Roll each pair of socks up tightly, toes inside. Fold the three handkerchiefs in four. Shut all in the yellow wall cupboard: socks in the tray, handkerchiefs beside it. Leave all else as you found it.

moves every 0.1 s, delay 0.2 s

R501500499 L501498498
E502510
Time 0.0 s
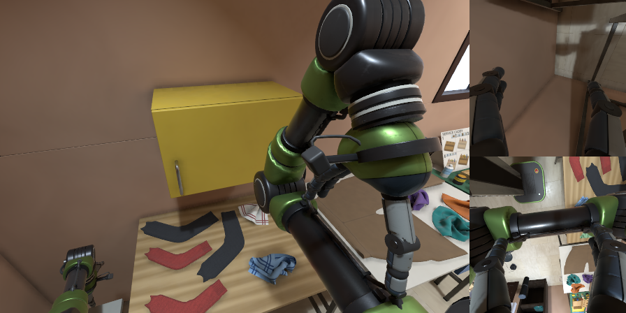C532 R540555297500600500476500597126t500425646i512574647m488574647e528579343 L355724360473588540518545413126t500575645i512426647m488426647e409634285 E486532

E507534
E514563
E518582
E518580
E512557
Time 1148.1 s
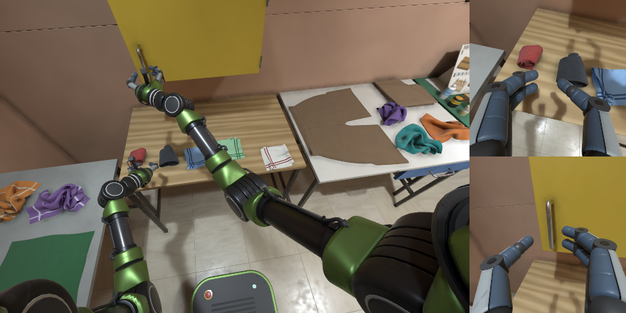C555 R417605415460500592592500540045t500469646i512530647m488530647e508626306 L400685369475558578595500531030t500524645i512477646m488477647e438657243 E491554

hold
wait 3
Re499502502 L501498499e499504502
Re499505503 Le499508502
R502498499e498508503 Le499511502
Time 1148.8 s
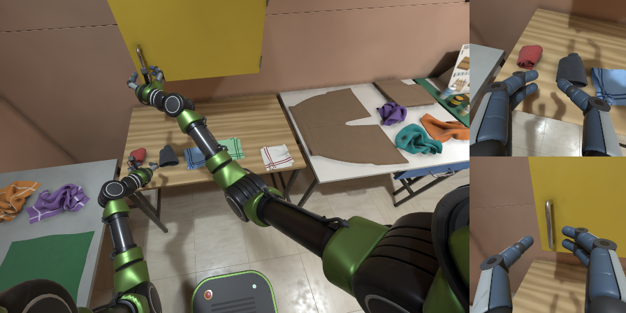C555 R417605415460500592592500540045t500469646i512530647m488530647e508626306 L400685369475558578595500531030t500524645i512477646m488477647e438657243 E491554

Re498509504 Le499513503
Re498510504 Le498515503
Re497512505 Le498517503
Re497513505 Le498520504
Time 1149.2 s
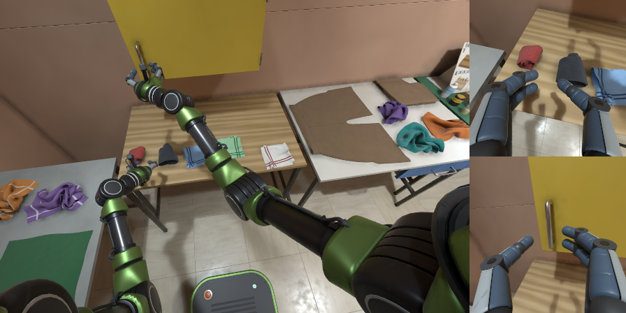C554 R415600420461500592592500539045t500469646i512530647m488530647e505624310 L398680373475558578595500530030t500524645i512477646m488477647e435655248 E491554

Re496515505 Le498522505
Re496516506 L501498500e497523505
Re496516507 Le497525506
R501497499e495516507 Le496526507
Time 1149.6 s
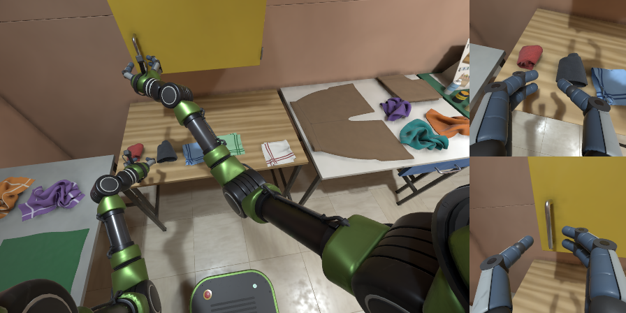C555 R420596415460500592592500540045t500469646i512530647m488530647e510625307 L403676368475558578595500531030t500524645i512477646m488477647e441657243 E491554

Re495517507 Le496527507
Re495517507 Le496527508
Re495516507 Le495527508
Re495516507 Le495526509
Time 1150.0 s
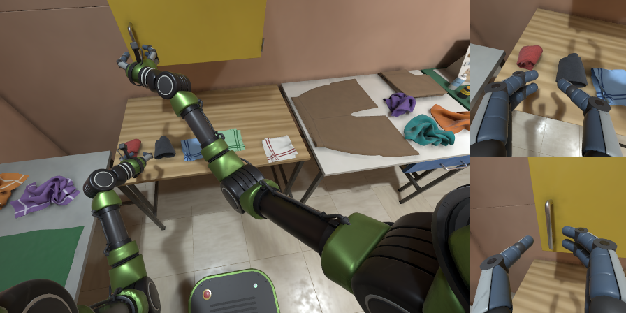C555 R420585417460500592592500540045t500469646i512530647m488530647e508620311 L403666371475557578595500531030t500524645i512477646m488477647e440655247 E491554

Re495515507 Le495526510
Re495515507 Le494526510
Re495515507 Le494526511
Re495514508 Le494526512
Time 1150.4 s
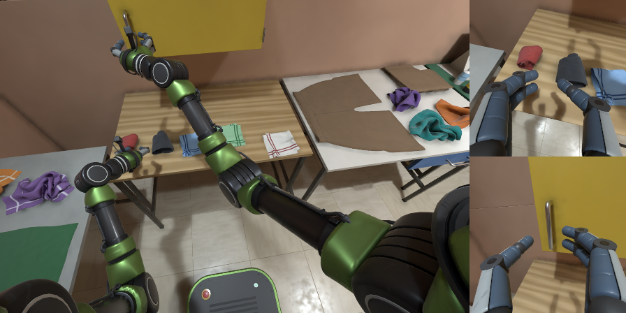C554 R417577414460500591591500540045t500469646i512530647m488530647e504616310 L400657367474558578595500531030t500524645i512477646m488477647e436655246 E491554

R502499498e495514508 Le493525512
Re495513507 Le493524513
Re496512507 L501499499e493523512
R501499499e496510507 Le494520512
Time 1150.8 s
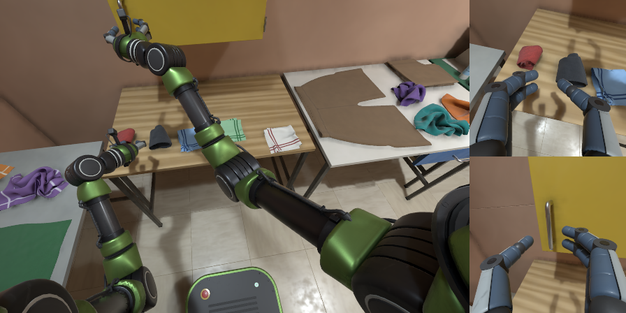C555 R418568416460500592592500540045t500469646i512530647m488530647e502613314 L401648370475558578595500531030t500524645i512477646m488477647e434655252 E491554

Re496509506 Le494518510
R501500499e497507505 Le495515509
Re498506504 Le496512508
Re499505503 L501500499e496510507
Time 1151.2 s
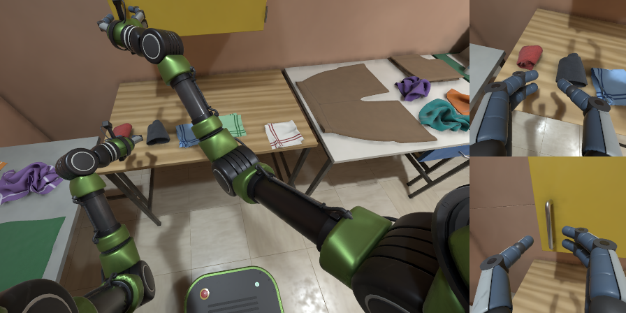C555 R421560415461500592592500539045t500469646i512530647m488530647e503609315 L404641368475558578595500530030t500524645i512477646m488477647e434654255 E491554

Le497508505
hold
hold
hold
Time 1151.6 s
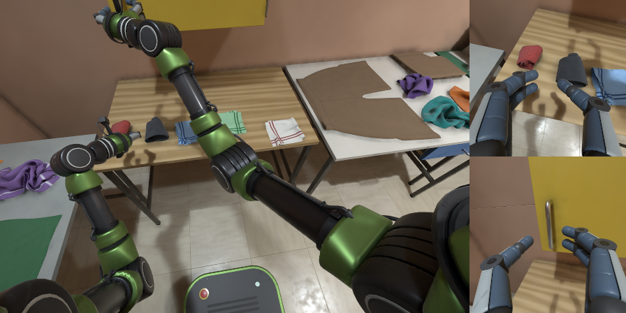C555 R422560413460500592592500540045t500469646i512530647m488530647e503611314 L405641366475558578595500530030t500524645i512477646m488477647e435658255 E491554

hold
R500500503
R498500508t500501500i500499500m500498500
R496500513m500499500
R495500515
R494500516t500504499i500497499m500497499
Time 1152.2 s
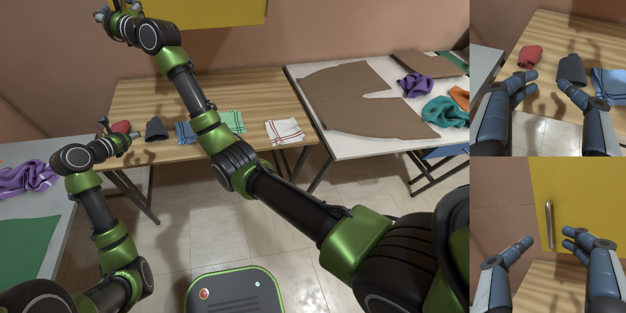C555 R424559414461500592592500539045t500469646i512530647m488530647e506609314 L407639366475558578595500530030t500524645i512477646m488477647e437657255 E491554

R494499517t500503500i500497500m500498500
R494500518500499500500t500505499i500496499m500496499
R494499518t500501500i500498500m500498500
R493500518t500504499i500497499m500496499
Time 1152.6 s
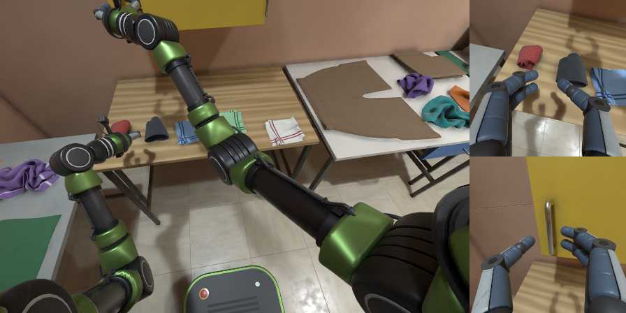C555 R422559419461500592592500539039t500472645i512528646m488528646e505604316 L407639366475558578595500530030t500524645i512477646m488477647e437657255 E491554

R493500517t500501500i500499500m500499500
R493499517t500503500i500498500m500498500
R494499516t500500501i500499501
R495499515t500503500i500498500m500497500
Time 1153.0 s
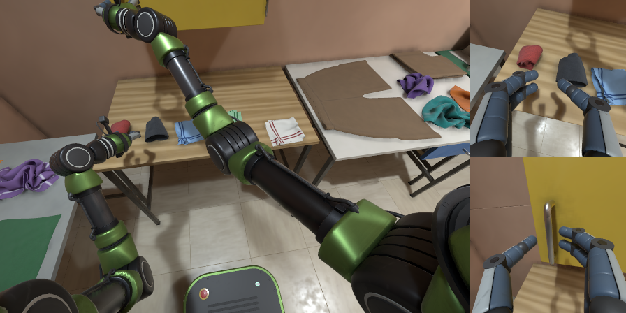C555 R419559426460500592592500540033t500475645i512525646m488524646e504597319 L407639366475558578595500530030t500524645i512477646m488477647e437657255 E491554

R496499513t500499500i500499500m500500501
R498499508t500499500
Rm500501500
hold
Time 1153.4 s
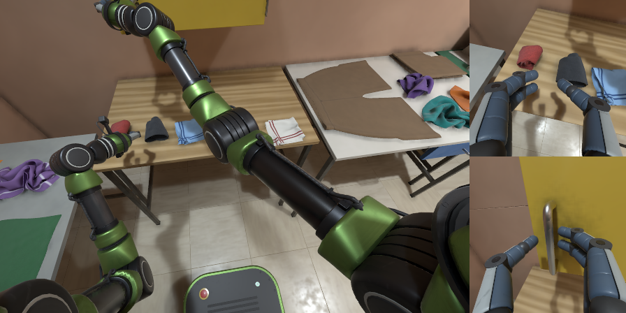C555 R417559431460500592592500540030t500476645i512524646m488523646e504588321 L407639366475558578595500530030t500524645i512477646m488477647e437657255 E491554

Rt500502500i500497500m500498499
Rt500505499m500495499
Rt500502500m500498500
Rt500506498i500496499m500495499
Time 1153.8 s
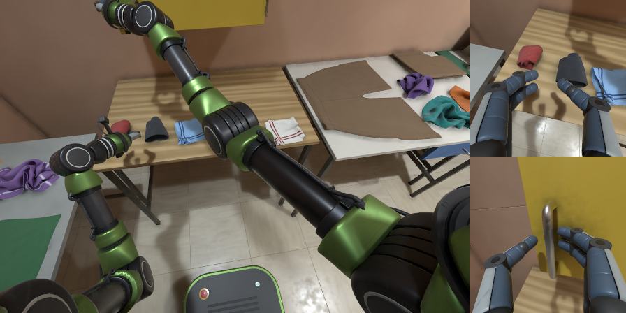C555 R416560433460500592592500540030t500476645i512523646m488523646e503586322 L407639366475558578595500530030t500524645i512477646m488477647e437657255 E491554

Rt500501501i500498501m500498501
Rt500503499i500497499m500497499
Rt500510497i500491498m500492498
Rt500502500i500498500m500498500
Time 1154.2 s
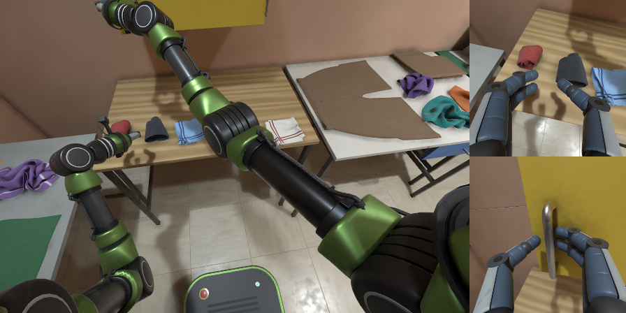C555 R416560433460500592592500540022t500480645i512520646m488519646e503586322 L407639366475558578595500530030t500524645i512477646m488477647e437657255 E491554

Rt500506499i500495499m500495499
Rt500497502i500502501m500502501
Rt500505499i500495499m500495499
Rt500496502i500503501m500503501
Rt500503500i500498500m500498500
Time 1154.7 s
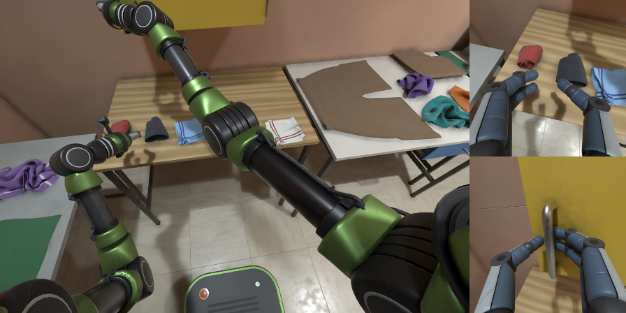C555 R416560433460500592592500540010t500487644i512513645m488513645e503586322 L407639366475558578595500530030t500524645i512477646m488477647e437657255 E491554

Rt500499502i500500502m500500502
Rt500505498i500496499m500497499
Rt500499501i500500501m500500501
Rt500505499i500496499m500496499
Rt500500502i500498501m500499501
Rt500505499i500496499m500496499
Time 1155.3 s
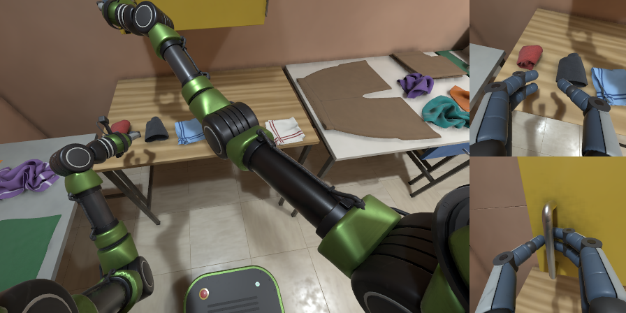C555 R416560433460500592592500540008t500487644i512513646m488513646e503586322 L407639366475558578595500530030t500524645i512477646m488477647e437657255 E491554

Rt500512494i500490496m500490496
Rt500502500i500499500m500499500
Rt500506497i500495498m500495498
Rt500498503i500500502m500500502
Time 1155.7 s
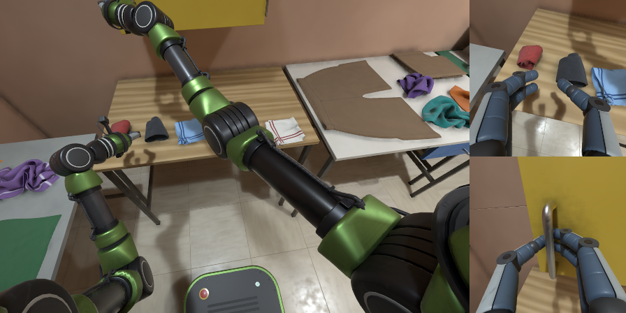C555 R416560433460500592592500540000t500495642i512506644m488506644e503586322 L407639366475558578595500530030t500524645i512477646m488477647e437657255 E491554

Rt500500503i500499502m500499502
Rt500499503i500499502m500499502
Rt500502499i500498499m500499499
Rt500513493i500489495m500489495
Rt500521487i500482491m500483491
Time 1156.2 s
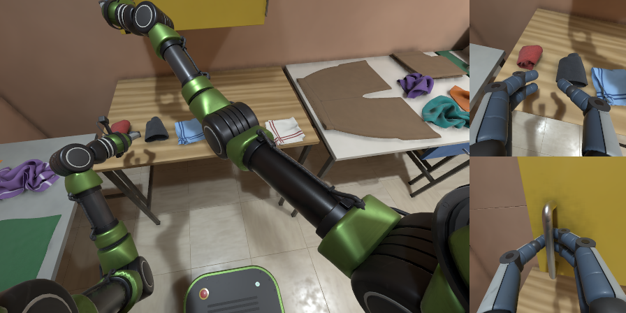C555 R416560433460500592592500540000t500494646i512506647m488506647e503586322 L407639366475558578595500530030t500524645i512477646m488477647e437657255 E491554

Rt500521488m500483492
Rt500521487i500482491m500483491
hold
hold
hold
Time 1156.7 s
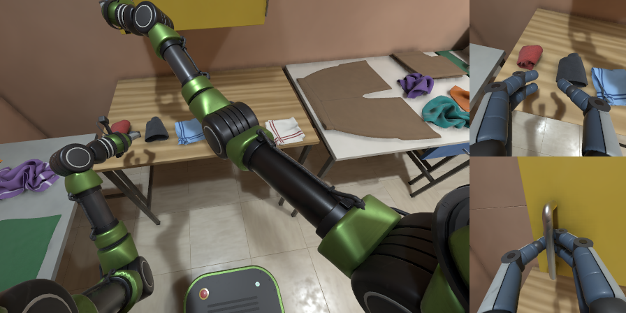C555 R416560433460500592592500540000t500499643i512502645m488502645e503586322 L407639366475558578595500530030t500524645i512477646m488477647e437657255 E491554

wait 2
R503499495
R503499493500499501500
R504499492
R504499492
R504498491500499500500
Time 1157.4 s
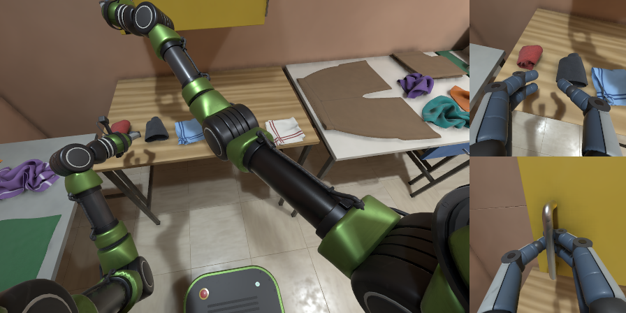C555 R416560432460500591591500540000t500499643i512502645m488502645e504587322 L408639366475558578595500530030t500524645i512477646m488477647e437657254 E491554

R504498491
R504499491501499500500
R504499491
R504499491500499500500
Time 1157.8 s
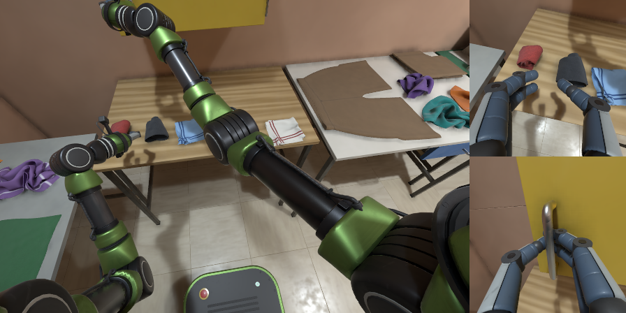C555 R417560430459500591591500541000t500499643i512501645m488502645e504591321 L408639366475558578595500530030t500524645i512477646m488477647e437657254 E491554

R504499491500499500500
R504499491500499500500
R504498491
R504498491500499500500
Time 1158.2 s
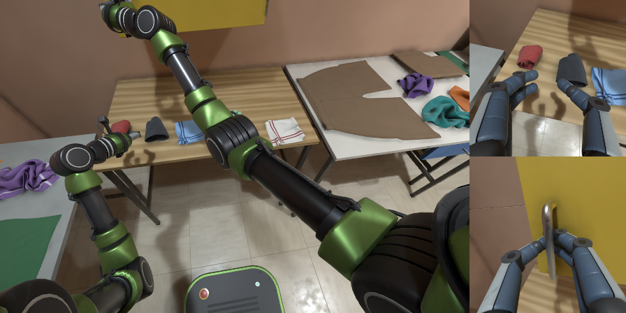C555 R417560427458500591591500542000t500499643i512501645m488502645e504594320 L408639366475558578595500530030t500524645i512477646m488477647e437657255 E491554

R504499492
R503499495500499500500
hold
hold
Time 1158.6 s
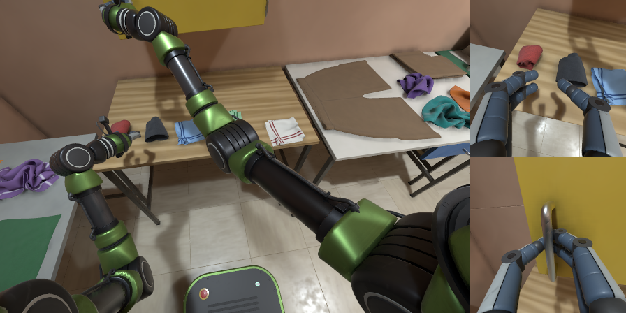C555 R418560425457500590590500543000t500499643i512501645m488502645e505597319 L407639366475558578595500530030t500524645i512477646m488477647e437657255 E491554

Rt500519488
Rt500514491i500488493m500488494
R502499497t500508495i500493496m500493497
R505499490500499500500t500502499i500498499m500498500
R507499481500497500500t500497501i500502501m500502501
R510499474500496500500
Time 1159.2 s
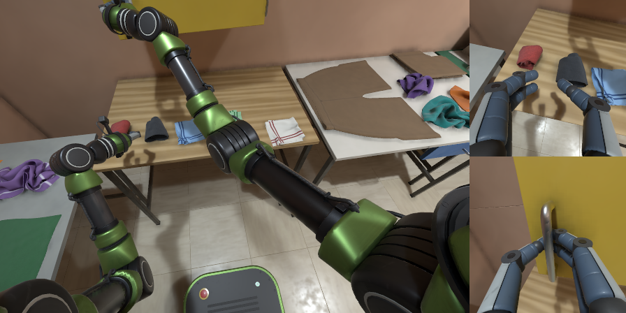C555 R418560425456500590590500544000t500499643i512502645m488502645e505597319 L407639366475558578595500530030t500524645i512477646m488477647e437657255 E491554

R512499470500495500500
R514499468500495501500t500504498i500497498m500497498
R515499468500495501500t500513493i500490495m500490495
R516499467500494500500t500521487i500483491m500483491
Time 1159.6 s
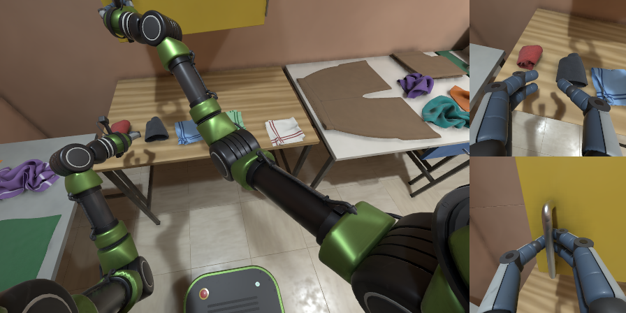C555 R420560418453500588588500547000t500496644i512504646m488504646e506604317 L407639366475558578595500530030t500524645i512477646m488477647e437657255 E491554

R517499466501493500500t500521487i500483491
R519499465501493500500i500484491
R520499465500492500500i500484491m500484492
R522499465500492500500t500518489
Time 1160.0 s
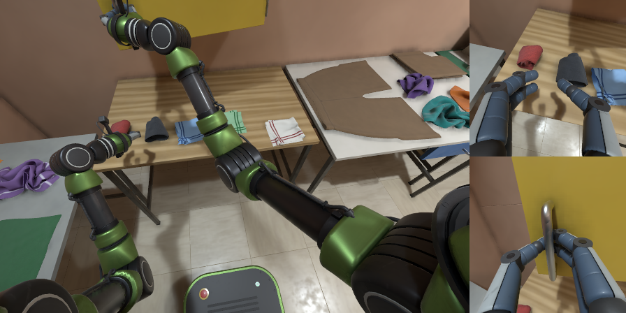C555 R425560407447500585585500553000t500500642i512501645m488502645e509613314 L407639366475558578595500530030t500524645i512477646m488477647e437657255 E491554

R523499465500491500500
R524499465500491500500
R525499465500491500500t500516491i500487493m500487493
R527499466500491500500t500510494i500491495m500492495
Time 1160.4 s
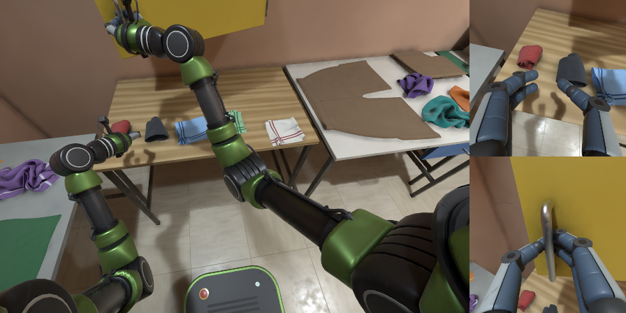C555 R431560395440500580580500560000t500500642i512501645m488501645e514621311 L407639366475558578595500530030t500524645i512477646m488477647e437657255 E491554

R528499466500491500500t500504498i500496498m500497498
R528499467500490500500t500498501i500502501m500502501
R529499467500490500500t500497501i500502501m500503501
R530499469500491500500t500497501i500502501
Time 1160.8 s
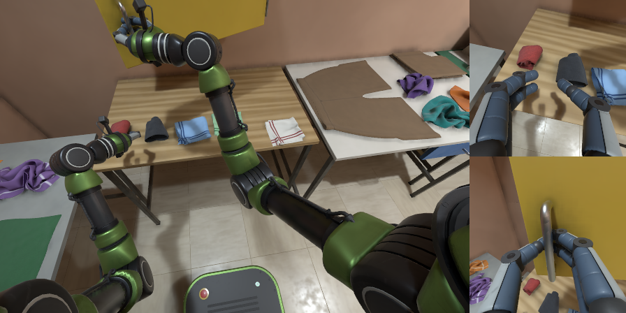C555 R439560384432500574574500568000t500499642i512502645m488502645e519627309 L407639366475558578595500530030t500524645i512477646m488477647e437657255 E491554

R531500470500491500500
R531499471500491500500i500501500
R531500472500491500500
R531499474500491500500
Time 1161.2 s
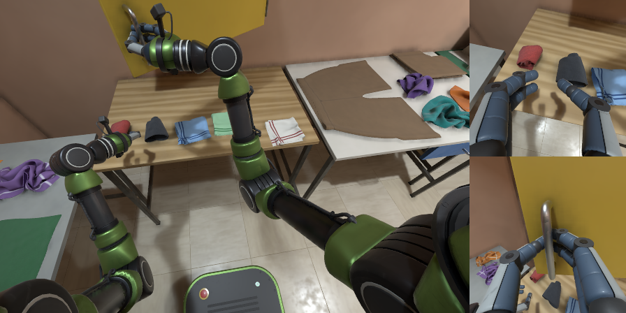C555 R448560374425500566566500575000t500496643i512504646m488504646e525631308 L407639366475558578595500530030t500524645i512477646m488477647e437657255 E491554

R531499476500491500500
R531499477500491500500
R530499478500492500500t500499500
R529500480500493500500
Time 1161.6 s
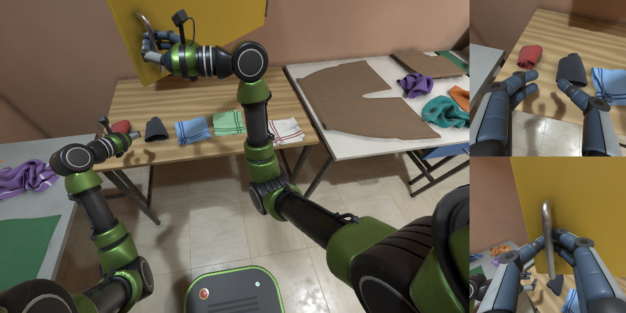C555 R458560365419500558558500581000t500496643i512504646m488505646e531635308 L407639366475558578595500530030t500524645i512477646m488477647e437657255 E491554

R529499481500493500500
R527499483500494500500
R525499485500494500500m500499500
R518500489
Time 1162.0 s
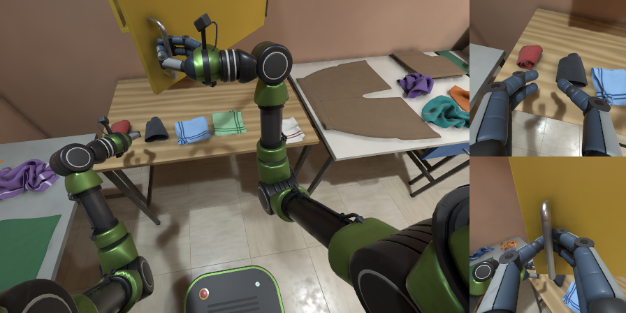C555 R467560358414500551551500586000t500496643i512504646m488505646e537637308 L407639366475558578595500530030t500524645i512477646m488477647e436657255 E491554

hold
hold
hold
R500499499
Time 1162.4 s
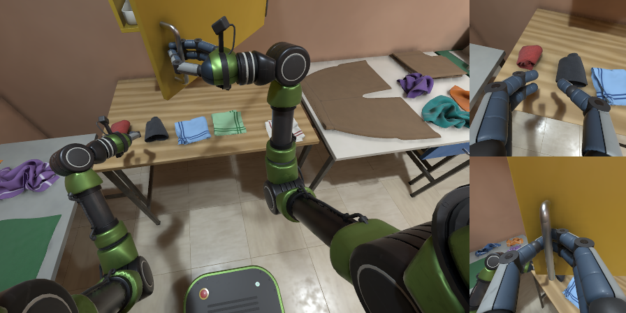C555 R474560354412500547547500588000t500496643i512504646m488504646e541637308 L407639366475558578595500530030t500524645i512477646m488477647e436657255 E491554

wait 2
R507499496500499500500
R514499492500498500500
R521500489500497500500
R525500487500496501500m500499500
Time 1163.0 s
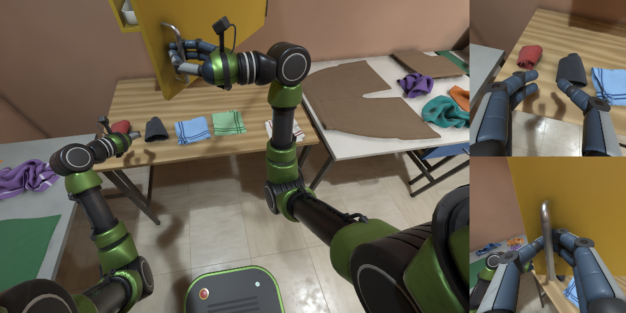C555 R474560354411500546546500589000t500496643i512504646m488504646e541637308 L407639366475558578595500530030t500524645i512477646m488477647e436657255 E491554

R527499487500495501500
R528499487501495500500
R530499487501495500500
R531500487500496500500
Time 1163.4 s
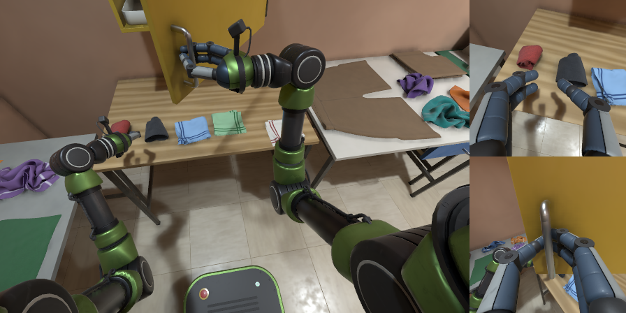C555 R481560350410500543543500590000t500495643i512504646m488504646e546639308 L407639366475558578595500530030t500524645i512477646m488477647e436657255 E491554

R534500487500496500500
R535500487500497500500t500501500
R537499488500497500500
R537499489i500499500
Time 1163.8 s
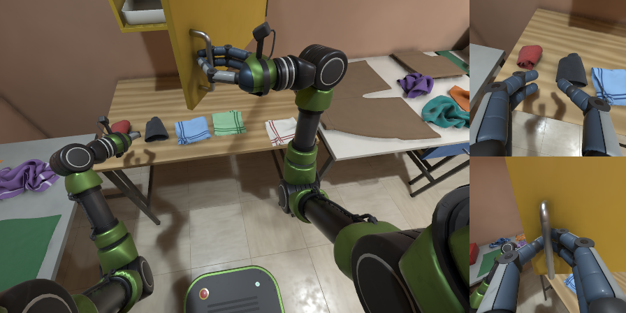C555 R491560346408500538538500592000t500495643i512504646m488504646e552639308 L407639366475558578595500530030t500524645i512477646m488477647e436657255 E491554

R538499489
R539500490500499500500
R539499491
R540499492500499500500
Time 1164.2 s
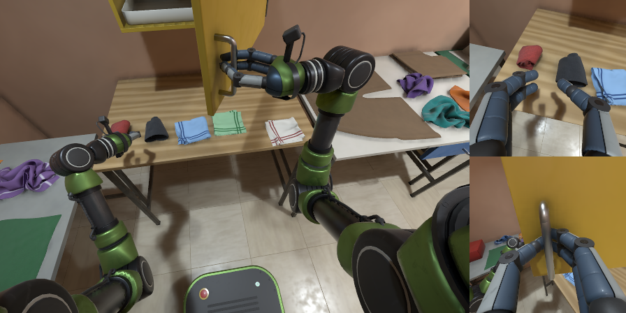C555 R503560342407500536536500593000t500496644i512504646m488504646e560640307 L407639366475558578595500530030t500524645i512477646m488477647e436657255 E491554

R540499493t500501500
R540500495
R539500496500501500500
R539500497500502500500
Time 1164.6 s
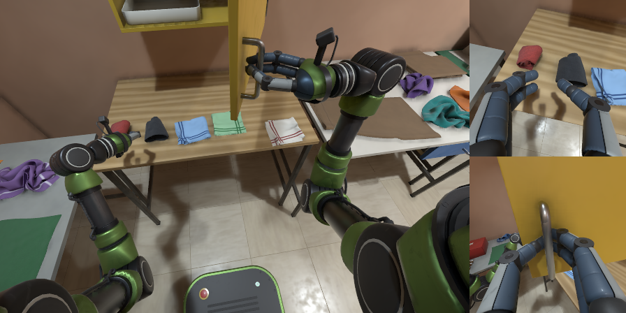C555 R511554344406500535535500594000t500496644i512504646m488504646e564634310 L402634371475558578595500530030t500524645i512477646m488477647e431652259 E491554

R538499497501503500500
R538499498501503500500
R536499500500504500500
R535500501500504500500
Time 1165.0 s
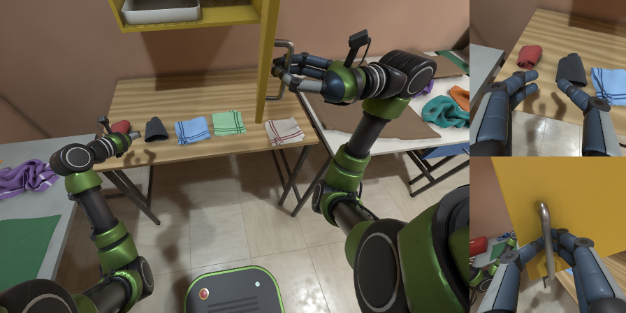C555 R524554343407500537537500593000t500496644i512504646m488504646e572634309 L402634371475558578595500530030t500524645i512477646m488477647e431652259 E491554

R533500501500504500500
R532500501500504500500
R530499502500504500500
R528499503500504500500
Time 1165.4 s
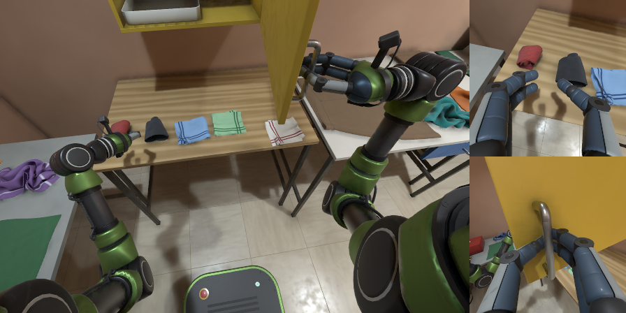C555 R536554344409500541541500591000t500496644i512504646m488504646e579634306 L402634371475558578595500530030t500524645i512477646m488477647e431652259 E491554

R526499503500504500500i500499499
R523499503500504500500
R515499502
R508499500i500498500
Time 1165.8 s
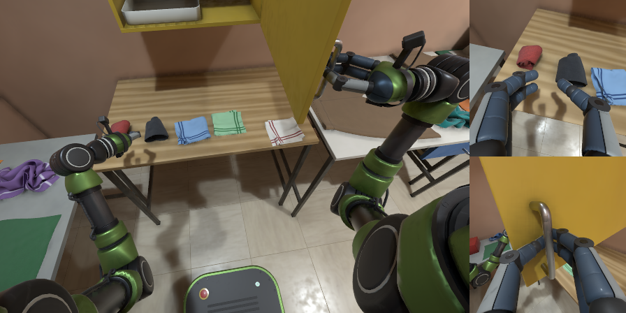C555 R546554345411500545545500589000t500496644i512504646m488504646e585633305 L402634371475558578595500530030t500524645i512477646m488477647e431652259 E491554

hold
hold
hold
hold
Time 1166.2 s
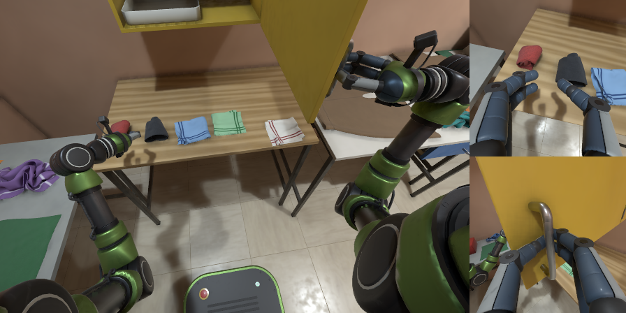C555 R550554346412500547547500588000t500496644i512504647m488504646e587632304 L402634371475558578595500530030t500524645i512477646m488477647e431652259 E491554

R499500499
R498500499
Rt500501500
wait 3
E504491
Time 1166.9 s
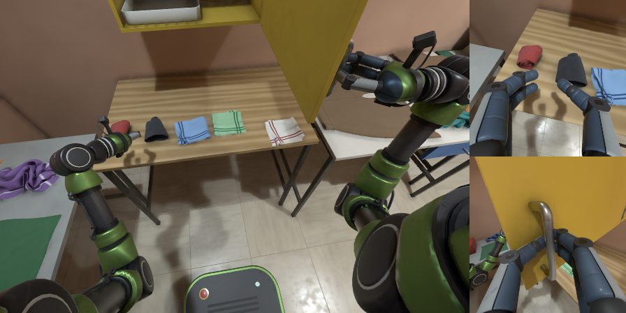C555 R549555346412500547547500588000t500496644i512504647m488504646e587632304 L402634371475558578595500530030t500524645i512477646m488477647e431652259 E491554

E515467
E528437
E539413
E541409
E532428
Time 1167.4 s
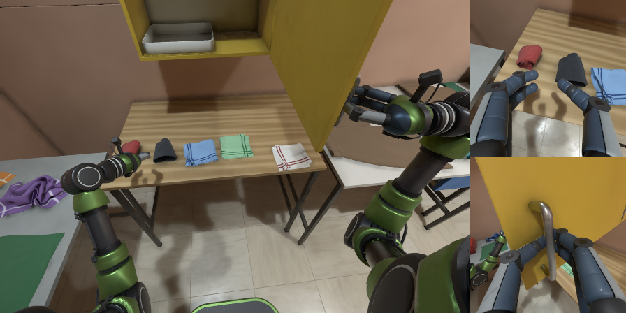C548 R553556344413500550550500587000t500496644i512504647m488504646e589634301 L407635374478558579596500527030t500524645i512477646m488477647e432653261 E495546

hold
hold
hold
hold
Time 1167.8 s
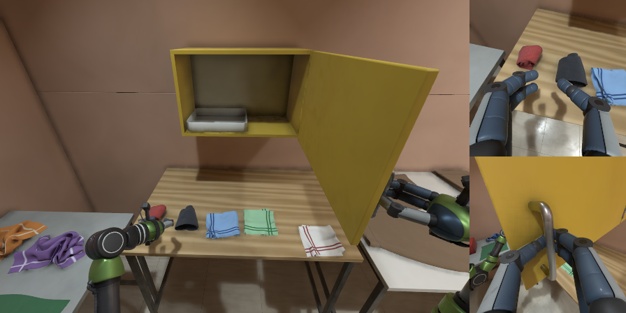C530 R568567330422500563563500578000t500496644i512504647m488504646e597644282 L428646382490558581599500512030t500524645i512477646m488477647e436664267 E503529

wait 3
Ri500499499 L501500501t500502500i500499500m500498500
Rt500498501i500502500m500502500 L502501502500501499500t500503500i500497500m500497500
Rt500491501i500508500m500508500 L504502503499501499500t500503500
Rt500493501i500505500m500505500 L504502503t500504500i500496500m500496500
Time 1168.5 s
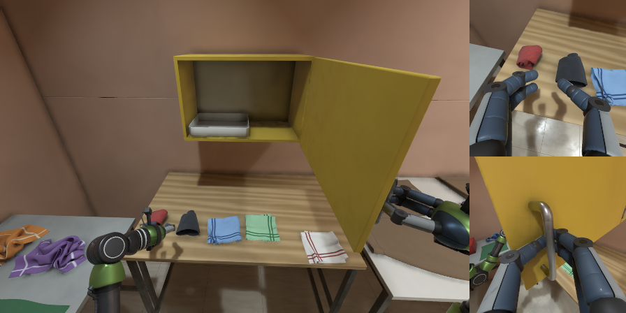C529 R569567329423500563563500577000t500496644i512504646m488504646e597645281 L429646383491558581599500511031t500525645i512477646m488476647e436664268 E503529

Rt500489500i500510500m500510500 L505503503499501500500
R500500500t500496500i500504500m500504500 L504503503499501500500t500504500i500496500m500496500
Rt500493500i500508500m500508500 L505503504498501500500
Ri500505500m500505500 L505503504t500504500i500496500m500496500
